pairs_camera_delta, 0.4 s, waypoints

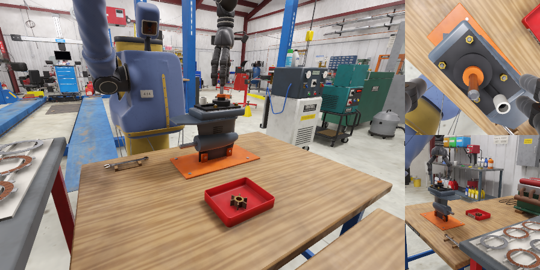R 79 -219 732, -2 94 34, -30 32 -90, 116, tips 0 -70 177, 15 68 179, -15 68 178. Camera 384, 2 -94 -33

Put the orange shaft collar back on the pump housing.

position x=-8 y=-93 z=-13 rotation rx=-0.1 ry=-0.1 rz=+0.4 grip=+37 thumb thumb_x=+0 thumb_y=-21 thumb_z=+0 index index_x=+0 index_y=+22 index_z=+0 middle middle_x=+0 middle_y=+22 middle_z=+0
